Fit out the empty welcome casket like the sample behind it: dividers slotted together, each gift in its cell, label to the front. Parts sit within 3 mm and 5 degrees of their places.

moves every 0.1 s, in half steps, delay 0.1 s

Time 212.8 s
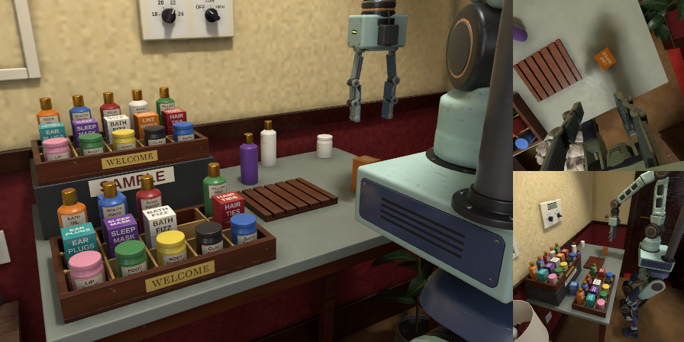C519 R559549471500600500594500534061e576422412

R518592580502460500500
R514568562502470500500
R508542539502480500500
R504518519
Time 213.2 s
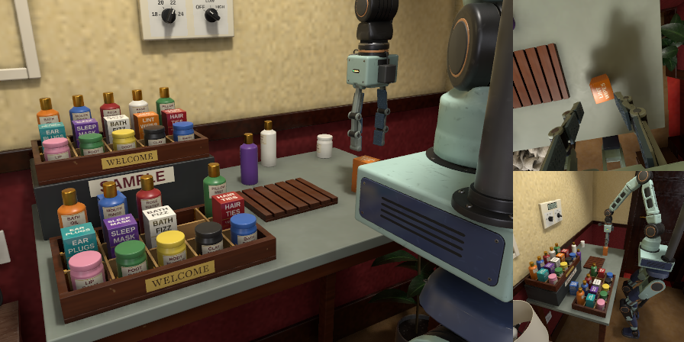C519 R562566486500600499582501557061e579430433

hold
hold
hold
R500516500
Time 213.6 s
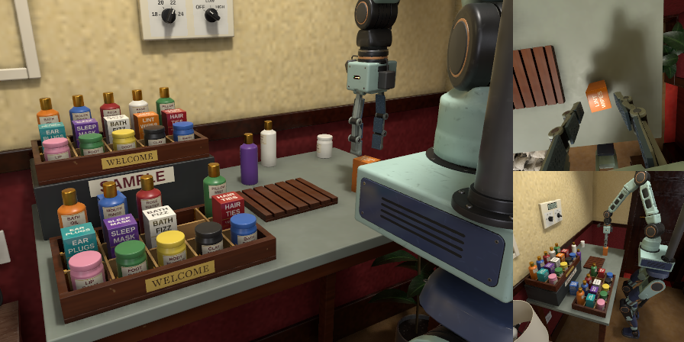C519 R563567487500600500581500559061e579430433

R500532498
R500540498
R500536500
R500522500
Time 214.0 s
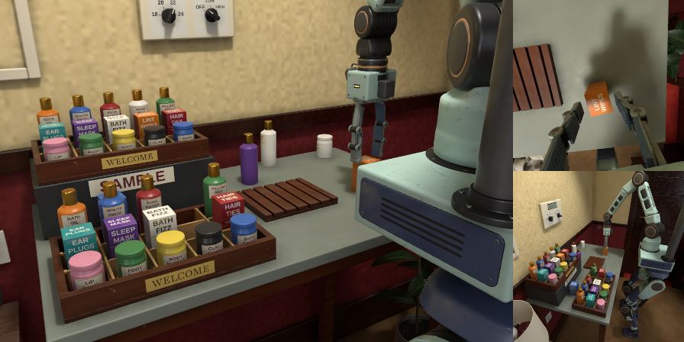C519 R563574487500600500581500559061e579433439

hold
hold
R500498500500500500480
hold
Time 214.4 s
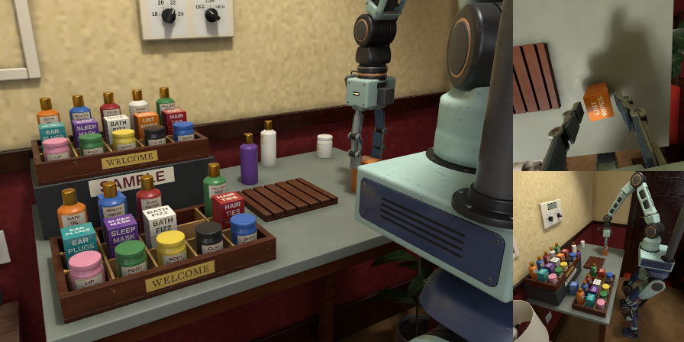C519 R563576487500600500581500559061e579434439

hold
hold
hold
hold
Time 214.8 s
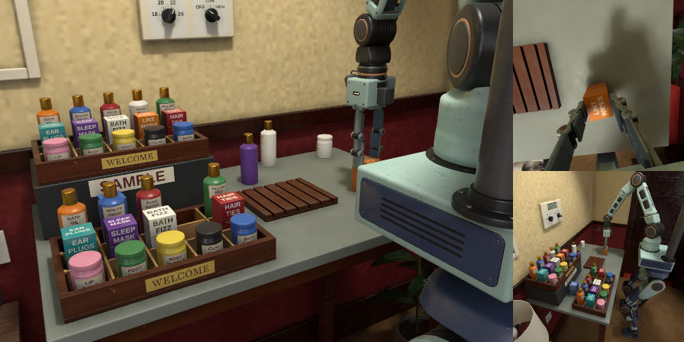C519 R563576487500600500581500559042e579434439

R500500500500500500497
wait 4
R500478500
R500452500
R496420500502502500500
R486394497500506500500
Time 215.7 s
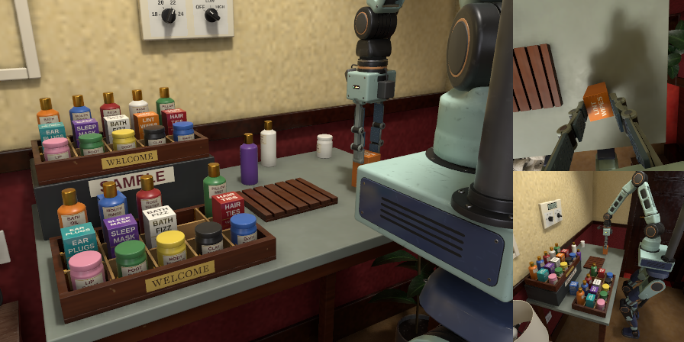C519 R563568487500600500581500559042e579429432

R457380492500518500500
R423384484500530500500
R392410475498542500500
R375442467498552500500
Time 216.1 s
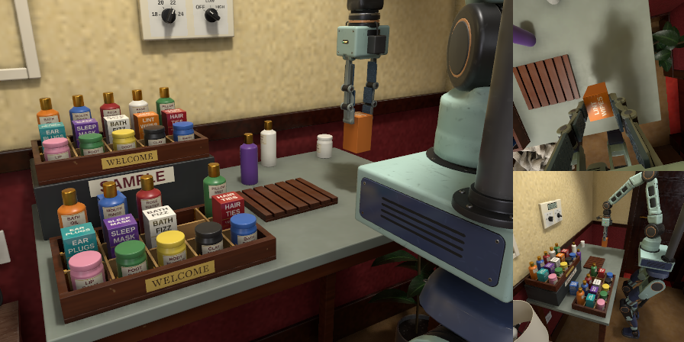C519 R551543485500600501590500544042e574423416

R369470463500558500500
R376492455500556500500
R381500448500556502500
R385502440500558502500
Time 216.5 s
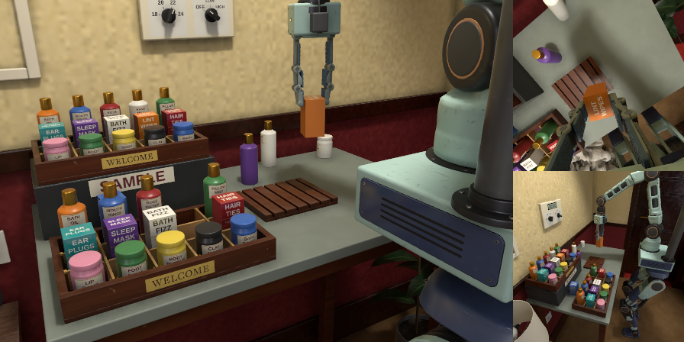C519 R523538476501600500600499503042e566423415

R392500431500558502500
R397502421500556502500
R404500414500556502500
R409500408500558502500e473504491
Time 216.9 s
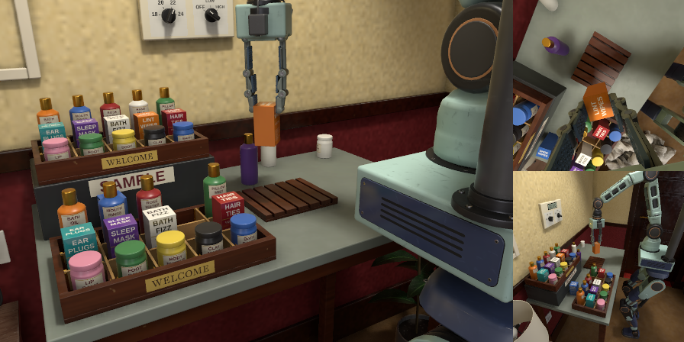C519 R499538459501600500592499461042e558424414

R414500401500558502500
R420500397500556502500
R429500392500554502500
R438500397500550502500
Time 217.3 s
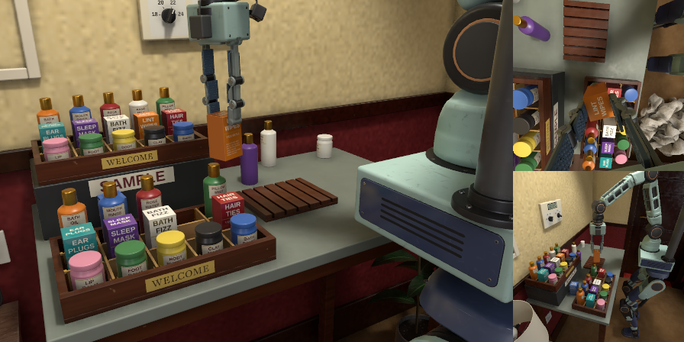C519 R481538437501600500568500426042e551425410

R456504423500538502500
R473514451500524502500
R490540479
R499564494498502502500
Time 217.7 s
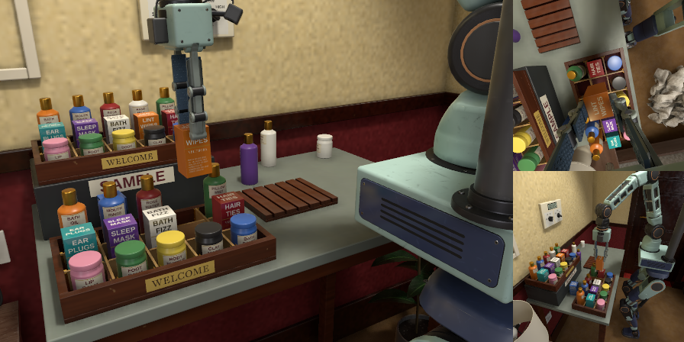C519 R472541422501600501548500412042e545427408

R500584502
R500588502
R500570500
R500544500
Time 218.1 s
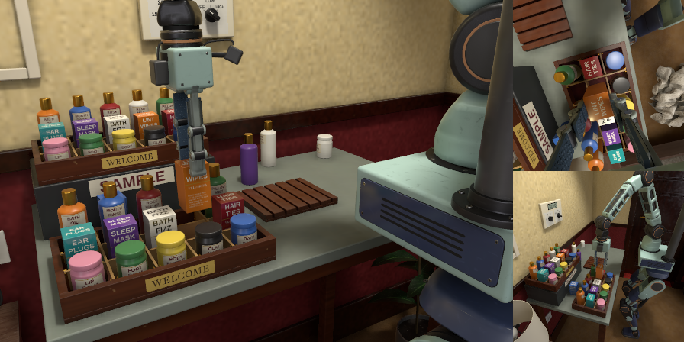C519 R472559422501600500547500412042e537432413

R500518500
hold
hold
hold
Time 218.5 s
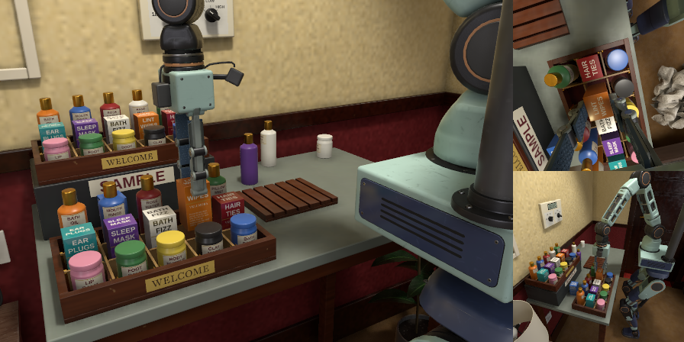C519 R472562422500600500547500412042e536433413

R500500500
R500508500
R500522500e489510511
R500536500e482516514
R500542500500502500500e476518514
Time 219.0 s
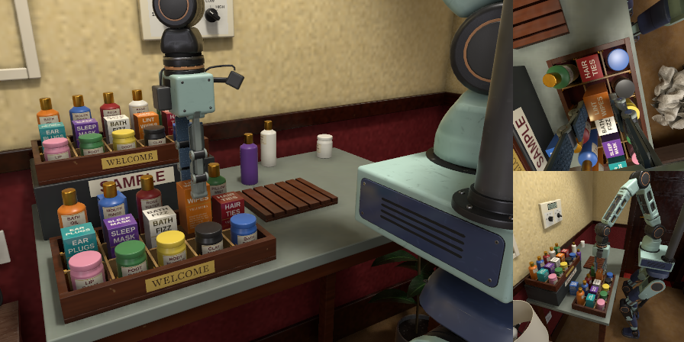C519 R472566422500600500547500412042e533435415

R500538500
R500528500
R500516500
R500508500
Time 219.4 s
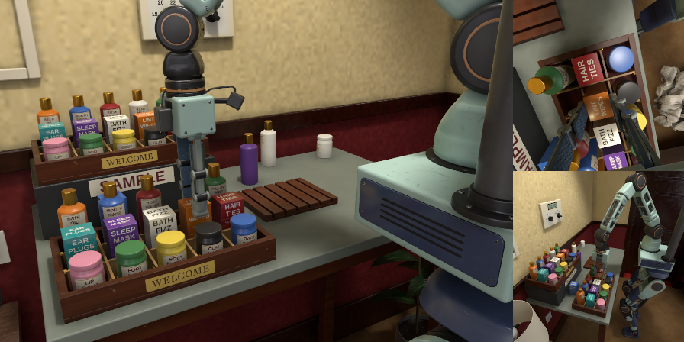C519 R472573422500600500547500412042e529437417

R500502502500500500506
hold
hold
hold
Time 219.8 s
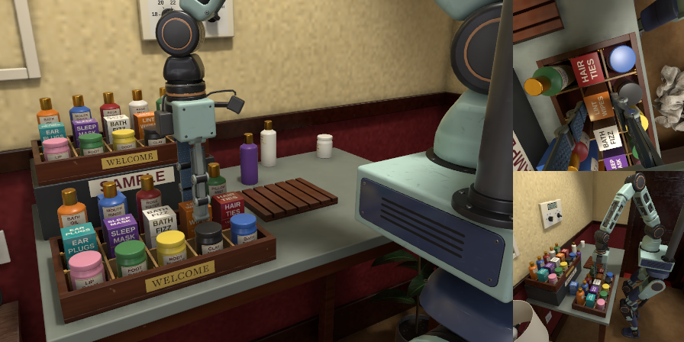C519 R472574422500600500547500412048e529437417

hold
hold
R500478500
R500454500
R500426500
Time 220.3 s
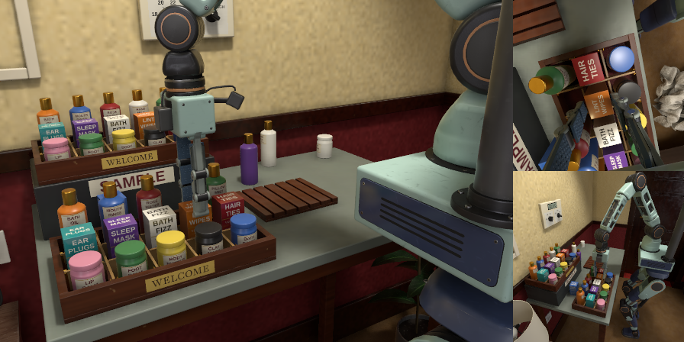C519 R472569422500600500547500412048e532435416

R502412502
R509432515500498498500
R517466534502496496500
R527490567503492494500
